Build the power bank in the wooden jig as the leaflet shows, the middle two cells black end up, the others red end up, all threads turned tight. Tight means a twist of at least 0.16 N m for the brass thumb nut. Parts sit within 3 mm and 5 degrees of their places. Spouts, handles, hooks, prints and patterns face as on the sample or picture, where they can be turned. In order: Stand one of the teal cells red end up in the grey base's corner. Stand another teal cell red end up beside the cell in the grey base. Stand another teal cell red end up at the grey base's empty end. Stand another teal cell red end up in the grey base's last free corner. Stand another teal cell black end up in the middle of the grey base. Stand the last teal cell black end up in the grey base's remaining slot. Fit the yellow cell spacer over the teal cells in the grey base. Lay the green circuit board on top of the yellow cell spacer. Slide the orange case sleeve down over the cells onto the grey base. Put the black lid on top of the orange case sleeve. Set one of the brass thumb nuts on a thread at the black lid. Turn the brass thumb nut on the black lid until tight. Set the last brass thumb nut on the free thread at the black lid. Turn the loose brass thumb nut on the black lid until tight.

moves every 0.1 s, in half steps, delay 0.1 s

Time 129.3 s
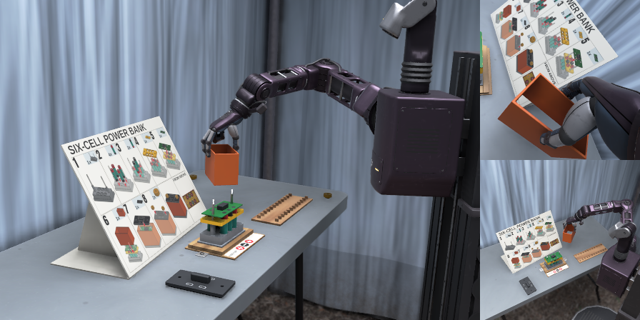C514 R491582614499600500402499481060t513504605i520577605m506577605r492536547l482535543e563531665

R504446387497544499500e426424430
R504448387500544500500
R506450386500542500500e431418398
R506450382500542500500e445398373
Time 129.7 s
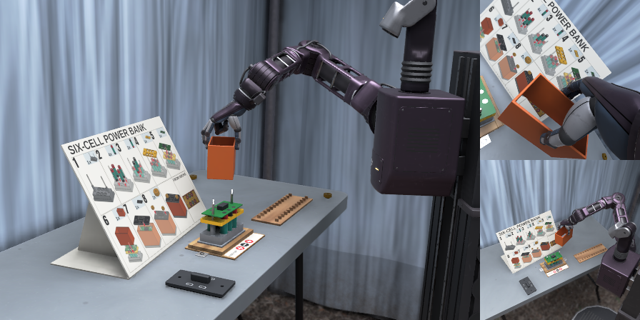C514 R491573595500600500400500506060t513504605i520577605m506577605r492536547l482535543e552520654

R507452384498542501500t500520498i499490500e465388353
R507470388500540500500e477406348
R506492397500538500500e482430353
R504524419500528500500e478468380
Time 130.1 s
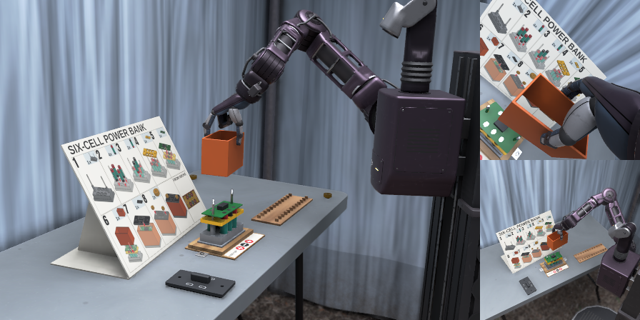C514 R493566574500600500405500533060t513504604i519577605m506577605r492536547l482535543e544501628

R502546444498520501500
R502562467498512501500e461528455
R502568482
R503560490
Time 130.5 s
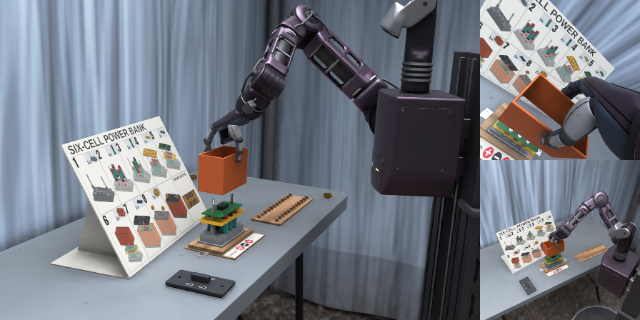C514 R493577564500600499411500545060t513504604i519577605m506577605r492536547l482535543e537501609

R502548495500500500500
R503526497
hold
hold
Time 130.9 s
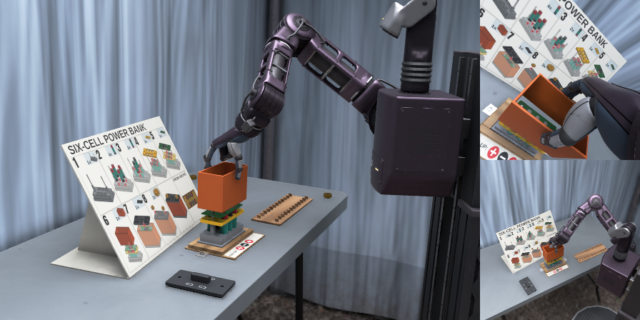C514 R493584563500600499411500545060t513504604i519577605m506577605r492536547l482535543e534504607

R502498499
hold
hold
hold
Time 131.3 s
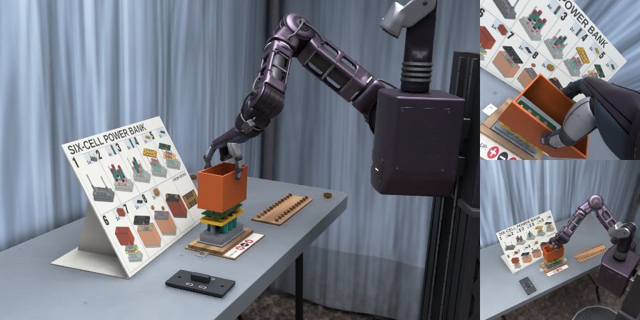C514 R493584563500600499411500545060t513504604i519577605m506577605r492536547l482535543e534504607

hold
R502500499
hold
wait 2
R501508497
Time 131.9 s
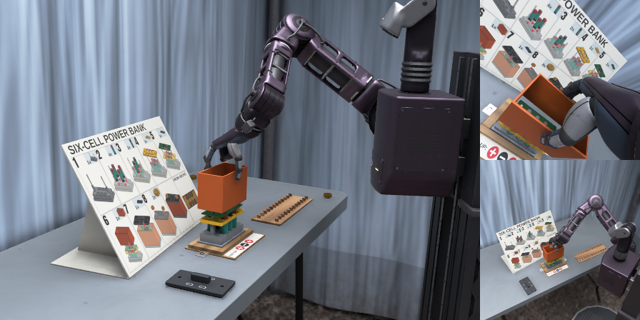C514 R493584563500600499411500545060t513504604i519577605m506577605r492536547l482535543e534504607

R501518497
R501524497502498499500
R502524499
R502524499
